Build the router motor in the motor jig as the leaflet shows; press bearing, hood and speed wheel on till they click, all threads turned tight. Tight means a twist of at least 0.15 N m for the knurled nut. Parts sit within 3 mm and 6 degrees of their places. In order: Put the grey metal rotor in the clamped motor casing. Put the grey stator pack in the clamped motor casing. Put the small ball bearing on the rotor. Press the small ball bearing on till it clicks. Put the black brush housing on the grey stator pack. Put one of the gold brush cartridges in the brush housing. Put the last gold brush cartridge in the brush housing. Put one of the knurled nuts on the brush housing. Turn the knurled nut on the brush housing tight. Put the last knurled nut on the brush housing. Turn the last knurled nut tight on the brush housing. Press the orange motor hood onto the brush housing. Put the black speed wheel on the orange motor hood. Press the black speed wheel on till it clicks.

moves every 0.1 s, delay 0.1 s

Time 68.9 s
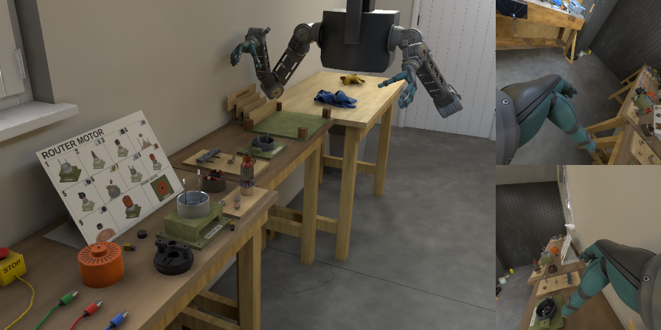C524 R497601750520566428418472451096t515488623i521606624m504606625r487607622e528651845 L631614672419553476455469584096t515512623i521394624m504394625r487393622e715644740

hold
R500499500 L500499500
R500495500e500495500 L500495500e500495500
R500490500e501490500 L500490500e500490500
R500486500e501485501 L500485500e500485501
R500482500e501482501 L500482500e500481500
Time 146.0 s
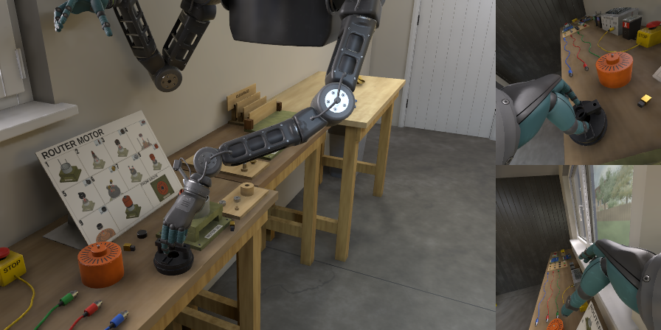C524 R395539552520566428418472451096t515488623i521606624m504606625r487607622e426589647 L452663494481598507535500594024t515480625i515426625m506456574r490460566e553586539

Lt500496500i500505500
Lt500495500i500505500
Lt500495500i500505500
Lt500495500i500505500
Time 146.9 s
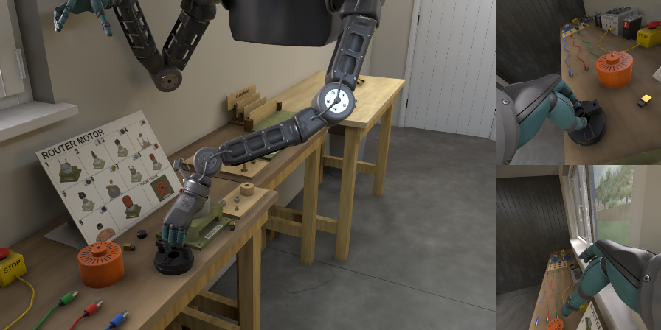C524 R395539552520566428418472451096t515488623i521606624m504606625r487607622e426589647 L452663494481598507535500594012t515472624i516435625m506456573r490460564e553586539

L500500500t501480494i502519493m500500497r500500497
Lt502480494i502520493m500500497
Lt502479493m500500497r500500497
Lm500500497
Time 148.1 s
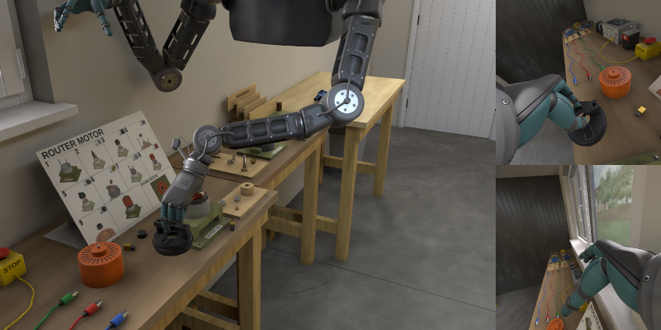C524 R395539552520566428418472451096t515488623i521606624m504606625r487607622e426589647 L452647494481598507535500594011t515471624i515436625m506455563r490458556e558586536

L500465500
L500466500
L500465500
L500465500
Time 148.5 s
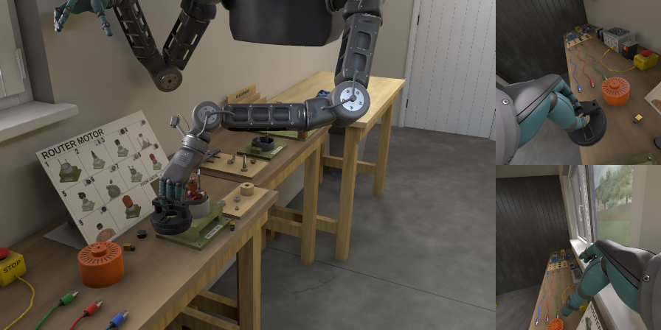C524 R395539552520566428418472451096t515488623i521606624m504606625r487607622e426589647 L452632494481598507535500594011t515471624i515435625m506455563r490458556e560584532

L500466500
L500466500500501500500e500492489
L501466501500502500500
L501471506500507500500
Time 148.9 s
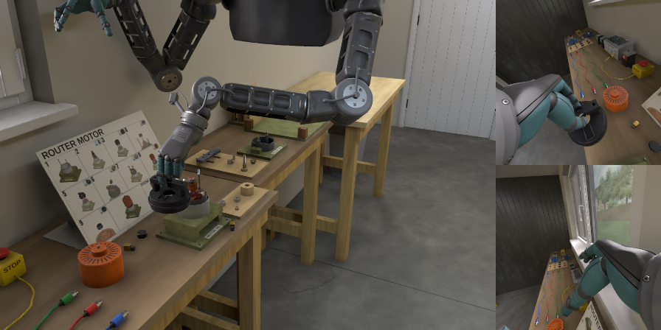C524 R395539552520566428418472451096t515488623i521606624m504606625r487607622e426589647 L452617494481598507536501593011t515471624i515435625m506455563r490458556e561582529

L502479512500513500500
L503489514500517499500
L503498515500519499500
L503503516501520500500
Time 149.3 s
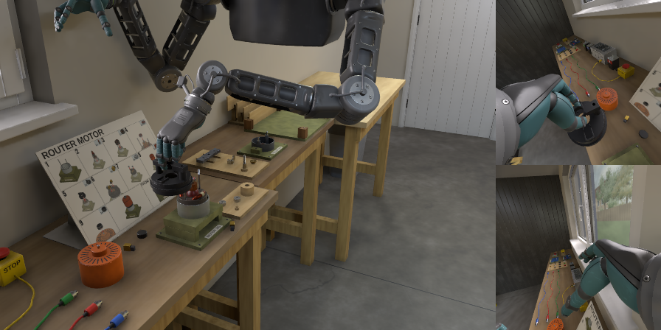C524 R395539552520566428418472451096t515488623i521606624m504606625r487607622e426589647 L453610499483598510553500585011t515471624i515435625m506455563r490458556e564579526

L503503517501520500500
L503502516500519500500
L502502516500519500500
L503502516500519500500
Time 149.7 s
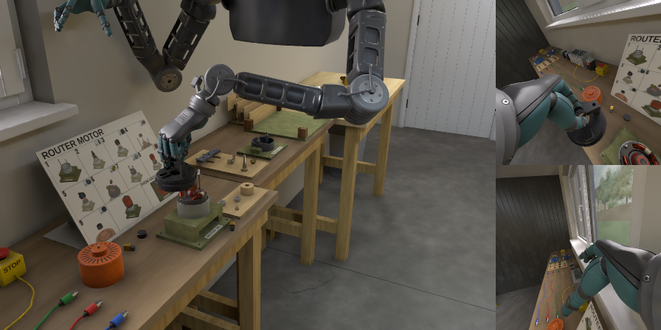C524 R395539552520566428418472451096t515488623i521606624m504606625r487607622e426589647 L454611507487598515575500566011t515471624i515435625m506455563r490458556e569579524

L503502516501519500500
L503502515501519500500
L503502515500519500500e504493492
L503502516500520500500e503492492
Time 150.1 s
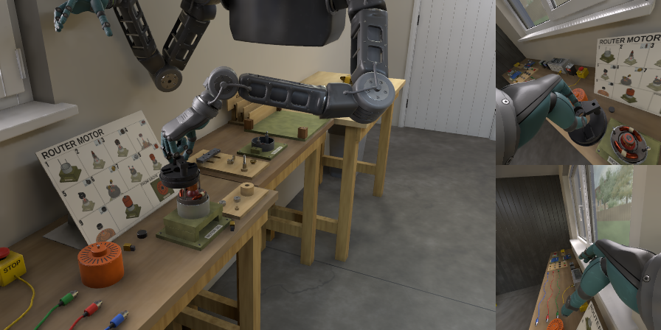C524 R395539552520566428418472451096t515488623i521606624m504606625r487607622e426589647 L456612513492598519591500542011t515471624i515435625m506455563r490458556e572577522

L503503516500520500500
L502502516500519500500
L502502517501519500500t501479494i504521492r500499500
L503502517501519500500
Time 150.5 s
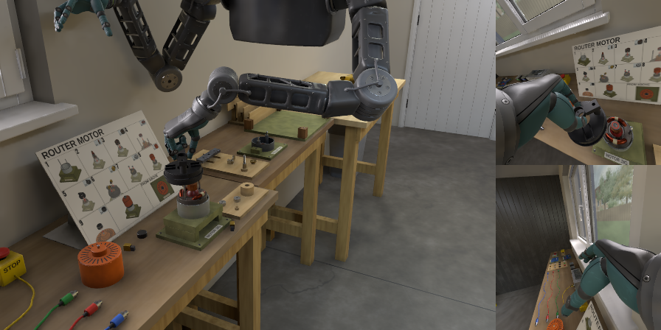C524 R395539552520566428418472451096t515488623i521606624m504606625r487607622e426589647 L457613520497598520599500514011t515471624i515435625m506455563r490458556e572574519

L503502516500519500500
L503502516500519500500
L502502516500519500500
L502502517500519500500
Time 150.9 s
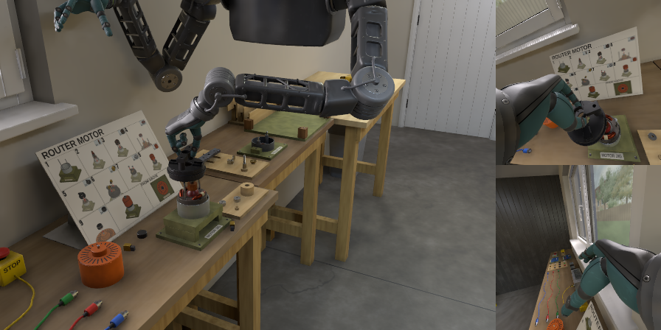C524 R395539552520566428418472451096t515488623i521606624m504606625r487607622e426589647 L458614528503598520599500486011t514472624i516436625m506455563r490457556e570573518

L503502516500519500500
L502501514500517500500
L502502511500513499500t504478493
L501501508500509499500
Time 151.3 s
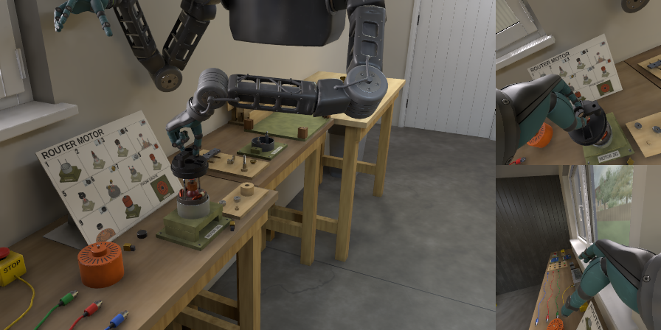C524 R395539552520566428418472451096t515488623i521606624m504606625r487607622e426589647 L459615534508598519592500461011t514472624i516436625m506455563r490457556e567572518

L501500505501506500500
hold
L500500500
hold
